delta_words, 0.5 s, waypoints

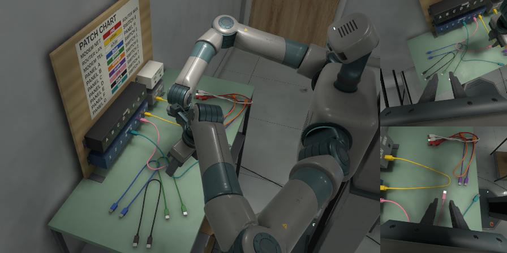R 21 968 1051, 16 92 36, 90 1 -43, 36. L -29 792 693, -30 93 22, 58 0 81, 36. Base. Camera 1054, 1 67 74, 100 -2 0

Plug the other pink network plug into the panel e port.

R right 10 down 26 away 20 tipaway 2 cw 2 tipright 1 L right 0 B500500500
